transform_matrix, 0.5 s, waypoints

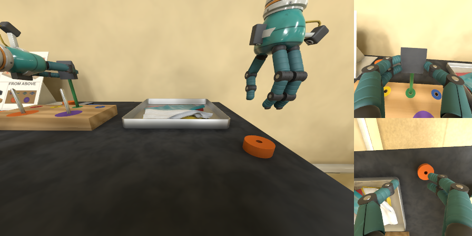R 457 -188 110, 1 1 -100, -100 0 -1, 61, tips 0 -39 146, 12 39 147, -12 39 147. L 623 385 168, 99 0 -16, 1 -100 1, 44, tips 0 31 146, 12 -30 147, -12 -31 147. Base. Head 0 20. Camera 192 0 157, 94 0 -34, 0 -100 0
right matrix: -0.002 -1.000 0.010 0.457 -1.000 0.002 0.008 -0.188 -0.008 -0.010 -1.000 0.110; gripper: 0.061; thumb: 0.000 -0.039 0.146; index: 0.012 0.039 0.147; middle: -0.012 0.039 0.147
left matrix: 0.161 0.006 0.987 0.623 0.011 -1.000 0.005 0.385 0.987 0.010 -0.161 0.168; gripper: 0.044; thumb: 0.000 0.031 0.146; index: 0.012 -0.030 0.147; middle: -0.012 -0.031 0.147
base: 0.000 0.000 0.000
head: 0.001 0.350

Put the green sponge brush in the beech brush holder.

right matrix: -0.002 -1.000 0.010 0.457 -1.000 0.002 0.008 -0.188 -0.008 -0.010 -1.000 0.111
left matrix: 0.164 0.007 0.986 0.623 0.014 -1.000 0.005 0.384 0.986 0.013 -0.164 0.155; gripper: 0.030; thumb: 0.000 0.014 0.141; index: 0.012 -0.016 0.143; middle: -0.012 -0.016 0.144
